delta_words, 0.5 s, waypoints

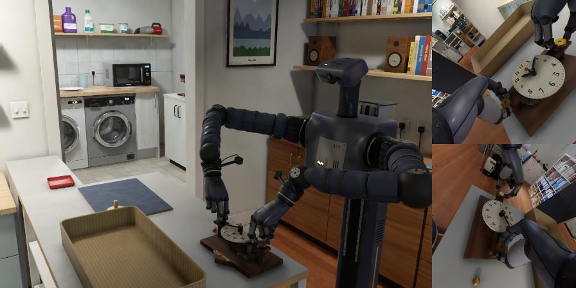R 23 576 1237, 0 100 1, 24 1 -97, 17, tips 15 30 124, 24 62 126, 6 61 125, -10 42 56, -22 42 51. L 147 575 1073, -1 100 0, 94 1 34, 17, tips 15 -31 124, 24 -62 125, 7 -64 125, -10 -42 56, -22 -41 51. Base. Camera 666, 0 25 97, 100 -1 0

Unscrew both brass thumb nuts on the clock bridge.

R down 1 ccw 56 close 14t503520493i498487496m499491496r500500500l500500500 L down 1 near 1 ccw 56 close 15t502480493i498509497m499510496r500500500l501500500 B500500500
